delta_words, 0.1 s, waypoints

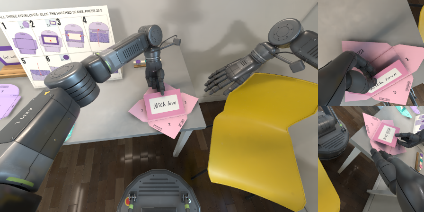R 301 422 351, 17 98 3, -97 17 -17, 30, tips 56 103 75, 27 144 97, 4 153 102, -18 145 97, -40 123 85. L 12 448 348, 20 46 -87, 7 -89 -45, 0, tips 15 -41 124, 24 -52 125, 6 -52 124, -10 -43 56, -22 -42 51. Base. Head 0 49. Camera 494, 0 85 53, 100 0 0

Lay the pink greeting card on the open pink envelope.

R right 0 tipaway 0 close 1t500500501m500500500r500500500l500500500 L right 0 tipaway 0 open 5t500506500i500494500m500494500r500500500l501501501 B500500500 E503498
